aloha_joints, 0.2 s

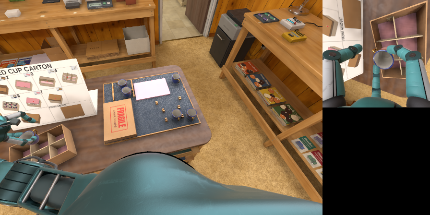R joints -66 61 46 -63 -100 -104, 448 458 152, 33 -17 -93, -83 42 -37, 60, tips 0 -44 152, 31 18 154, -31 18 154. Torso joints 520. Base. Camera 98 -16 682, 54 -12 -83, -23 -97 0
[-1.155, 1.061, 0.804, -1.108, -1.753, -1.808, 0.41, 0.000, -0.044, 0.152, 0.031, 0.018, 0.154, -0.031, 0.018, 0.154, 0.520, 0.000, 0.000, 0.000]

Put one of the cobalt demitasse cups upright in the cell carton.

[-1.154, 1.048, 0.796, -1.104, -1.744, -1.788, 0.31, 0.000, -0.044, 0.152, 0.026, 0.015, 0.152, -0.026, 0.015, 0.153, 0.520, 0.000, 0.000, 0.000]
